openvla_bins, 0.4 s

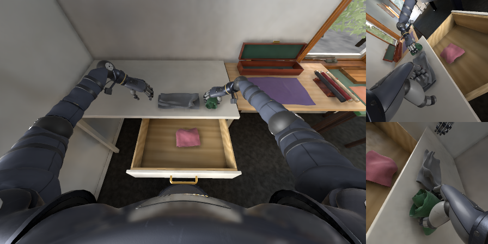R 193 -131 816, -2 42 91, -97 -23 9, 55, tips 15 14 124, 21 84 125, 4 83 125, -12 85 122, -27 88 109. L -225 -137 704, 4 43 90, -100 1 4, 56, tips 15 -11 125, 21 -82 126, 4 -82 125, -13 -83 121, -28 -85 109. Base. Head 0 57. Camera 1437, 0 -54 -84

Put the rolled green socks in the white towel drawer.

127 128 128 128 128 128 100 128 134 127 128 122 128 128 125 128 128 121 128 128 119 128 128 128 128 128 128 128 151 128 128 128 128 128 128 128 128 128 128 128 128 128 128 128 128 128 128 128 128
